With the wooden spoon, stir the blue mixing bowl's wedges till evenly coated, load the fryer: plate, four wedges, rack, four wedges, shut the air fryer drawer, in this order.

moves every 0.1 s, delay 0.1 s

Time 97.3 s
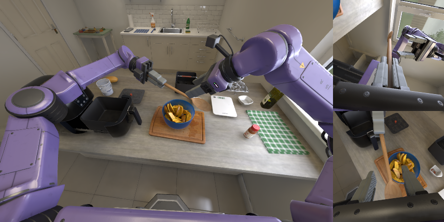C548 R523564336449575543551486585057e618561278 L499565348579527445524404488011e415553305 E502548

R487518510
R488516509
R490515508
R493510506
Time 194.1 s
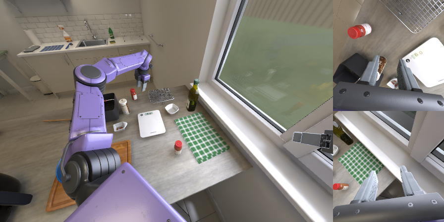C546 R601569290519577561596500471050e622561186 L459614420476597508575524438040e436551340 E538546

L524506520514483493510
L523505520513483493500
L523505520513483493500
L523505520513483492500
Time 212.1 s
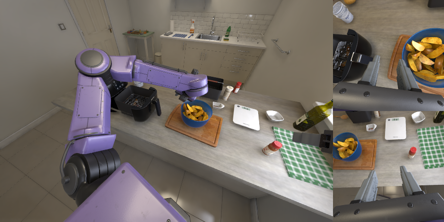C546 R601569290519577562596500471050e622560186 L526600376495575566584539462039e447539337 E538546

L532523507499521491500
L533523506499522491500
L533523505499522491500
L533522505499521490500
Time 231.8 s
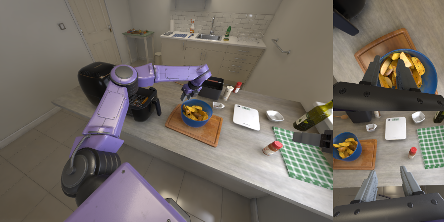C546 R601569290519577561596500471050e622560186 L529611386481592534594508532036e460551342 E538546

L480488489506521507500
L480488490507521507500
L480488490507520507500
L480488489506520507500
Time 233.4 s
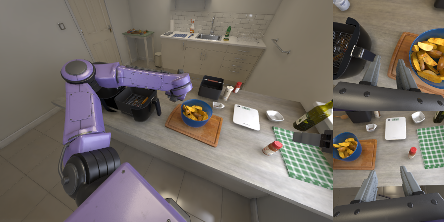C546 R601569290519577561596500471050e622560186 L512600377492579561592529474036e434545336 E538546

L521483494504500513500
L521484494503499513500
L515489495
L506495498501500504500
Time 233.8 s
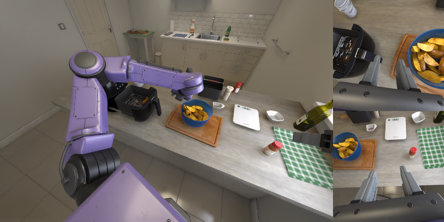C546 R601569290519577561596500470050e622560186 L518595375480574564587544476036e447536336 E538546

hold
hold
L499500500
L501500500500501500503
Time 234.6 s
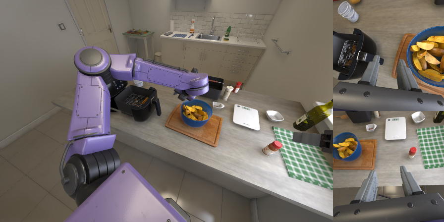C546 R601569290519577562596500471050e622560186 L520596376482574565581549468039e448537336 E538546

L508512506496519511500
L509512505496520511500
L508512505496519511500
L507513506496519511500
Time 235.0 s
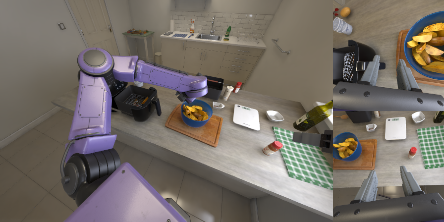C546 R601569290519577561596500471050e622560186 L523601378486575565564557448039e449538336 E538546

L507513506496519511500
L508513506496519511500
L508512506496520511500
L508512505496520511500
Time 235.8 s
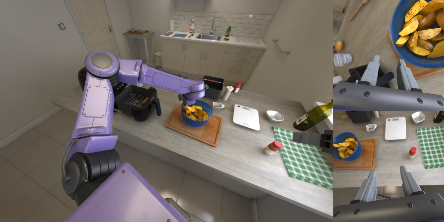C546 R601569290519577561596500471050e622560186 L528610382495578562514562423039e452540338 E538546

L508512505496519511500
L508512505496520511500
L508513505496520511500
L507513505496519511500
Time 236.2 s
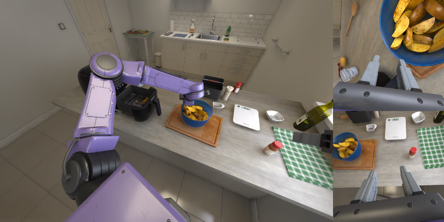C546 R601569290519577561596500471050e622560186 L531614384498581559487558420039e454542339 E538546

L507513505496519511500
L507513505496519511500
L507512505497518511500
L506510504497516509500
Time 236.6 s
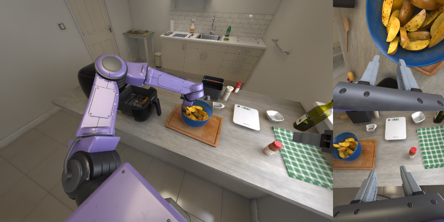C546 R601569290519577561596500471050e622560186 L534619386500584555460550423039e457543340 E538546

L504506502498510506500
L501503501
hold
hold
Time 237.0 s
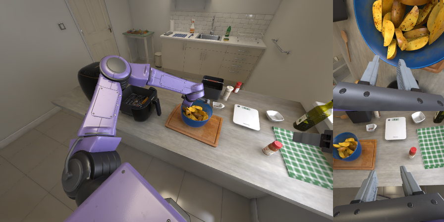C546 R601569290519577561596500471050e622560186 L535621386500585553448545428039e459544340 E538546

hold
L500509502
L500519504
L500528506
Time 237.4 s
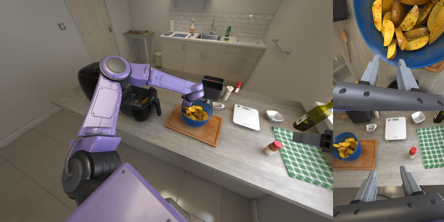C546 R601569290519577562596500471050e622560186 L535623387500585553448545428039e459545340 E538546

L500530508
L500527509
L500522510
L500517509
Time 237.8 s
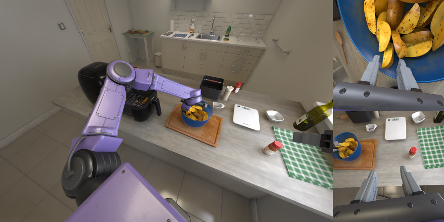C546 R601569290519577561596500471050e622560186 L535633390500585553448545427039e462550342 E538546

L499514509
L499509506
hold
hold
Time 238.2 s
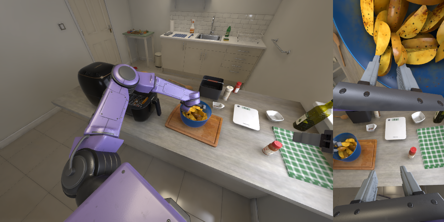C546 R601569290519577561596500471050e622560186 L535637392500585553448545427039e463552343 E538546

hold
L500500500500500500497
hold
L500500501500500500497
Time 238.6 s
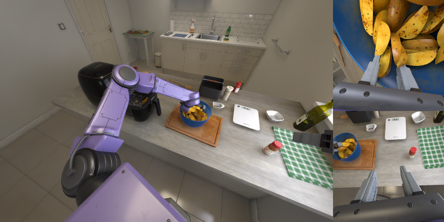C546 R601569290519577561596500471050e622560186 L535638392500585553448545427036e463552343 E538546

L500500500500500500497
L500500500500500500497
L500500500500500500497
L500500500500500500497
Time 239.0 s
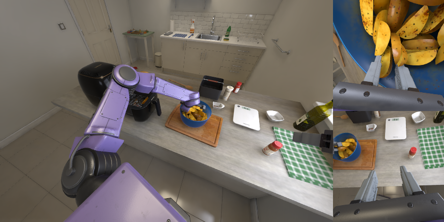C546 R601569290519577561596500471050e622560186 L535638392500585553448545427030e463552343 E538546

L500500500500500500497
L499500500500500500497
L499500500500500500497
hold
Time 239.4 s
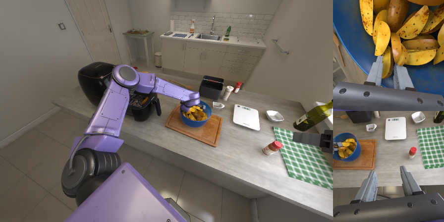C546 R601569290519577561596500471050e622560186 L535638392501585553448545428025e463552343 E538546

L500500500500500500497
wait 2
L500500500500500500497
hold
L500498500
L500495499
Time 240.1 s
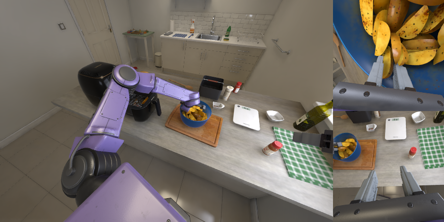C546 R601569290519577561596500471050e622560186 L535638392500585553448545428025e463552343 E538546

L500488497
L500481493e492493498
L501471491
L503460490
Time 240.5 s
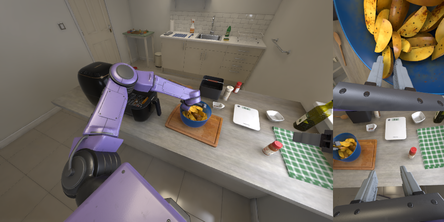C546 R601569290519577561596500471050e622560186 L535630390501585553448546428025e461550342 E538546

L505451491
L507446491
L505449491500496498500
L500459491501491494500
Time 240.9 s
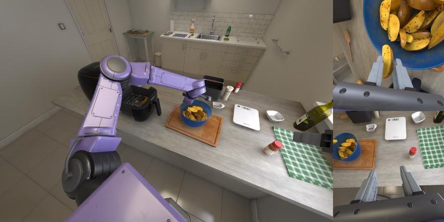C546 R601569290519577561596500471050e622560186 L537613387501585553449546427025e459542339 E538546

L495472493501486491500
L491484495502483489500
L489491496502482488500
L489495496502482488500
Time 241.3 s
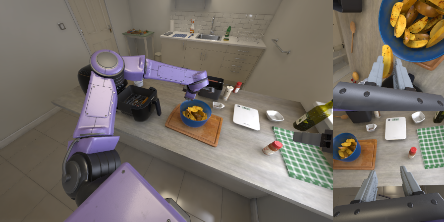C546 R601569290519577561596500471050e622560186 L535606385501584555470553420025e455539337 E538546

L488497496501482488500
L488497496501481489500
L488497496502481489500
L489497495502482489500
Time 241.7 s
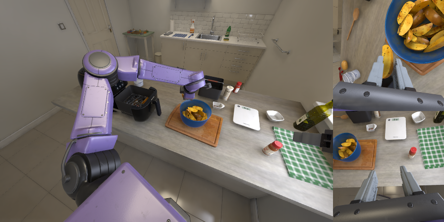C546 R601569290519577561596500471050e622560186 L530604384500583556497556417025e450539337 E538546

L488498496502482488500
L488498496502482488500
L488497496502481488500
L489497496501482489500
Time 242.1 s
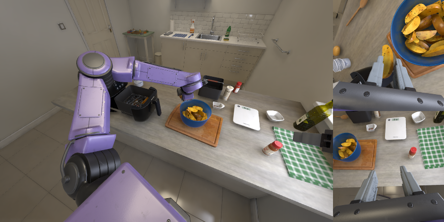C546 R601569290519577561596500471050e622560186 L526603382500581559527556422025e446540337 E538546

L489497495501482489500
L488498495502482489500
L488498495502482488500
L488498496502482488500
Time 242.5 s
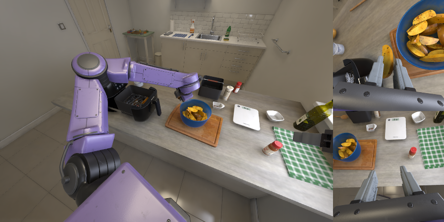C546 R601569290519577561596500471050e622560186 L522603381498580559549553430025e442541337 E538546

L488497496502482488500
L488497496502481489500
L488497495501481489500
L488497495501481488500
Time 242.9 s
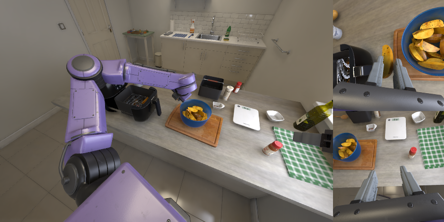C546 R601569290519577561596500471050e622560186 L518602379496580560570545445025e438542337 E538546

L488498496502482488500
L488498496502482488500
L488498496502483489500
L489497496501484490500
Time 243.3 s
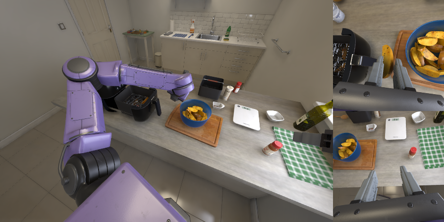C546 R601569290519577561596500471050e622560186 L513601378494579561587534464025e434544336 E538546

L492498497501487493500
L496499498
hold
hold
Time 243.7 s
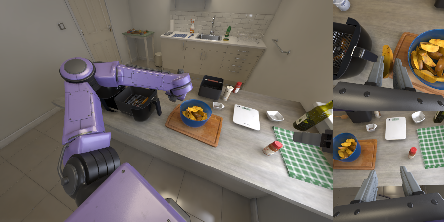C546 R601569290519577561596500471050e622560186 L511600377492579561592529474025e433544336 E538546

L500500500500500500500
hold
L494500503500500499500
L484501509500500498500
L470501517501499496500
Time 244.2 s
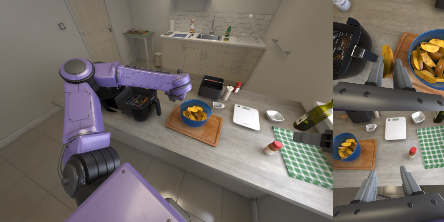C546 R601569290519577562596500471050e622560186 L509601378493579561593528474025e430545336 E538546

L458502525502498494500
L450503529502498493500
L446503531502497493500
L446503531501497494500
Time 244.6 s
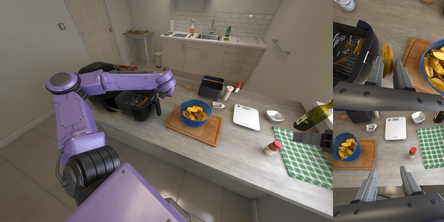C546 R601569290519577562596500471050e622560186 L493601388498578562595521477025e414558331 E538546

L446503532502497494500
L446504532502498494500
L445503532502497494500
L445503532502497494500e483542477
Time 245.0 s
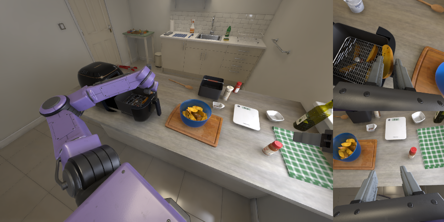C546 R601569290519577562596500471050e622560186 L472603401503577563597512480025e402577322 E538546

L445503532502497493500
L445503532502497493500
L445503532502497493500
L449509530502498494500
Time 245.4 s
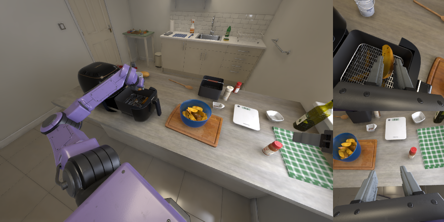C546 R601569290519577562596500471050e622560186 L455604411508576565598505483025e398589316 E538546

L455522526502498495500
L465536520
L478547512
L488548506
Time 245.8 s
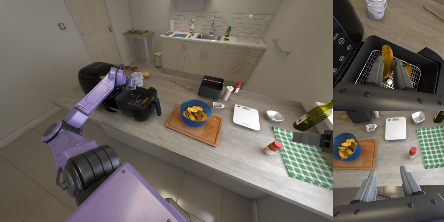C546 R601569290519577561596500471050e622560186 L441617420510575566599500485025e398596311 E538546

L495543502
L497534501
L499526500
L500518500
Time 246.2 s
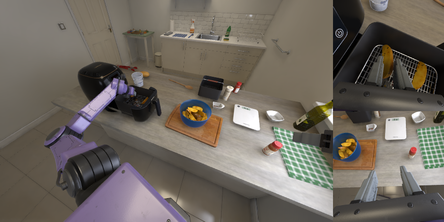C546 R601569290519577561596500471050e622560186 L440629420510574566599500485025e398600309 E538546

L500510500
hold
hold
hold
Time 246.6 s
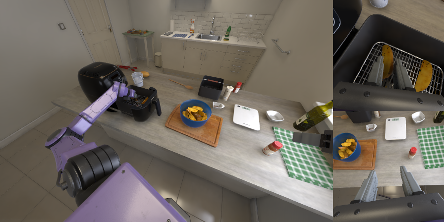C546 R601569290519577561596500471050e622560186 L440631420510574566599501485025e398601309 E538546

L500499499500500499514
hold
hold
hold
hold
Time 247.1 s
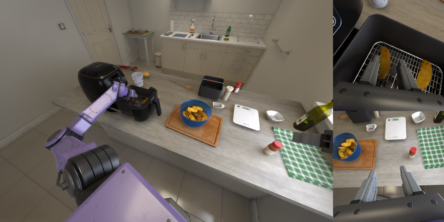C546 R601569290519577561596500471050e622560186 L440631420510574566599500485039e398601308 E538546

hold
L500498500
L501487500
L503473499
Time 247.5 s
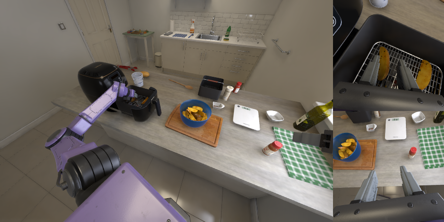C546 R601569290519577561596500471050e622560186 L440630420510574566599500485039e398600309 E538546

L505457498
L508447496500500501497
L515444492500500502500
L525449487500500504500
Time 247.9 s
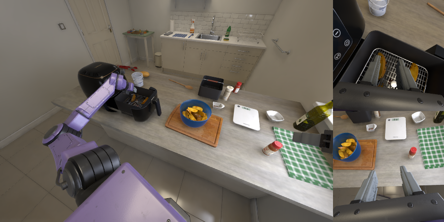C546 R601569290519577561596500471050e622560186 L442613419510574566599501485036e397594312 E538546

L537463480499501506500
L547478474499502508500
L553488471499502509500
L555492470499502510500
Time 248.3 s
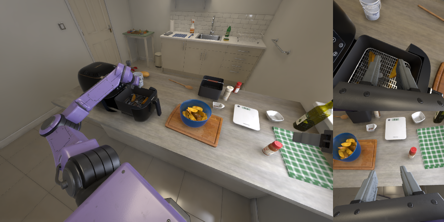C546 R601569290519577561596500471050e622560186 L457603410504575566598509483036e399585317 E538546

L554493469499502510500
L554494469499502510500
L554493469499502509500
L555493469499502509500
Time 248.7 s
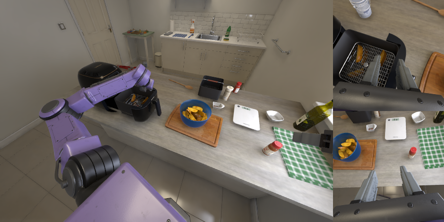C546 R601569290519577561596500470050e622560186 L477600399496576565596521481036e405571325 E538546

L555493469499502509500
L555493469499502510500
L555493469498502510500
L555492469498502509500
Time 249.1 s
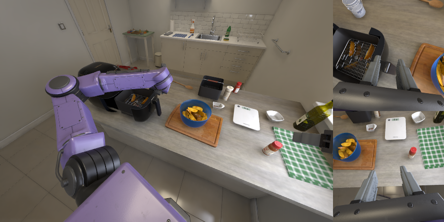C546 R601569290519577561596500470050e622560186 L496598388488575565592533479036e421552334 E538546

L553492470499502509500
L551493471499502508500
L542494476499502507500
L533496482499502505500
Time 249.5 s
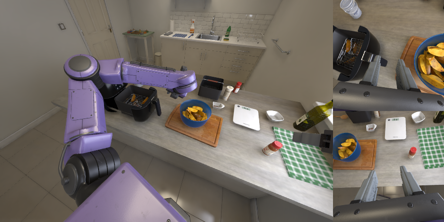C546 R601569290519577561596500470050e622560186 L514595378481574564588542477036e442540336 E538546

L518498489
L508499495
L501499499500500500500
hold
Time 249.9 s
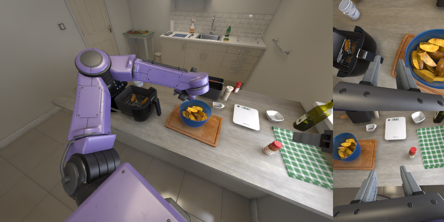C546 R601569290519577561596500471050e622560186 L519595375480574564586544476036e448538336 E538546

hold
L504503503500507502506
L509507505500514503500
L512510507500519504500
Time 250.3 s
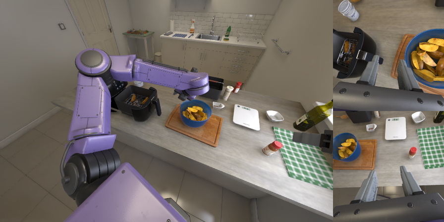C546 R601569290519577562596500471050e622560186 L520596375483574565584546470042e447538337 E538546

L512511508500521504500
L513511508500521504500
L514511507500521504500
L514511506500521504500
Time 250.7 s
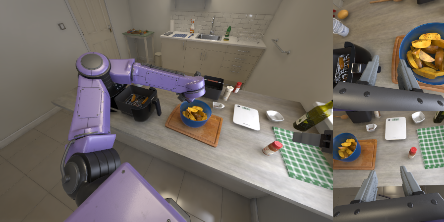C546 R601569290519577561596500471050e622560186 L526600378498573568569550448042e445542338 E538546

L514511506500522504500
L514511506500522504500
L514511506500522504500
L514511506500521504500
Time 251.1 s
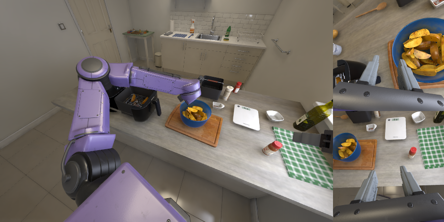C546 R601569290519577561596500471050e622560186 L530604380511573567552553433042e442545339 E538546

L513511506500521504500
L513511505500521504500
L514511505500522504500
L514511505500522504500
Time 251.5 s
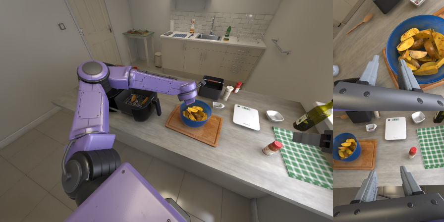C546 R601569290519577561596500471050e622560186 L535608382524574563530556423042e440548340 E538546

L514511505500522504500
L513511505500521504500
L513511505500521504500
L513511505500521504500
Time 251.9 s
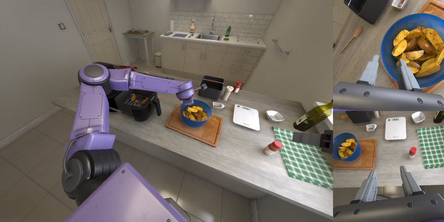C546 R601569290519577561596500471050e622560186 L540612384535576555505557418042e440551341 E538546

L513511504500521504500
L512512504500521504500
L512512504500522504500
L512512504499522504500
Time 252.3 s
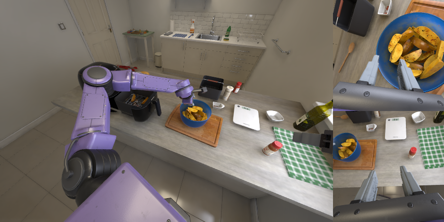C546 R601569290519577561596500471050e622560186 L545616386544578544481556420042e441554342 E538546

L512511504500521504500
L512510503500520504500
L510509503500518503500
L507505502500512502500
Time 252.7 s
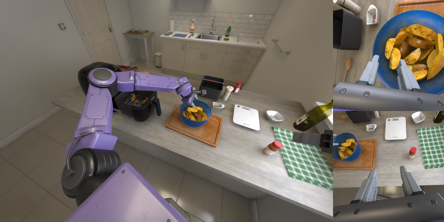C546 R601569290519577561596500471050e622560186 L549620387550581532458554427042e444556343 E538546

hold
hold
hold
L501514500
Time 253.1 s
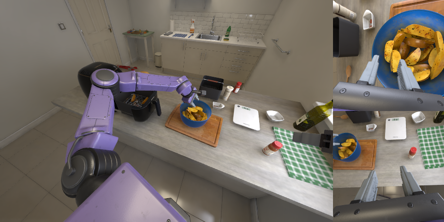C546 R601569290519577561596500471050e622560186 L550621387551581529455554429042e445556343 E538546

L503528501
L504542502
L505545504
L507542505
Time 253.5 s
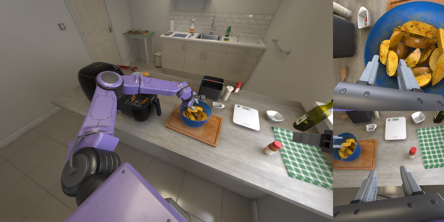C546 R601569290519577561596500471050e622560186 L551633388551581529454554429042e448561345 E538546

L510535506
L511526506
L510519505
L506511504
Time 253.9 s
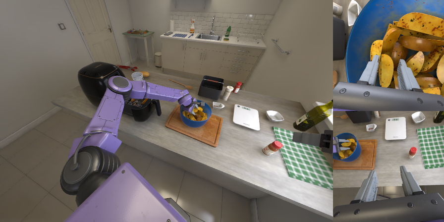C546 R601569290519577561596500471050e622560186 L554643390551581529455554429042e455566346 E538546

hold
hold
hold
L500500500500500500497
hold
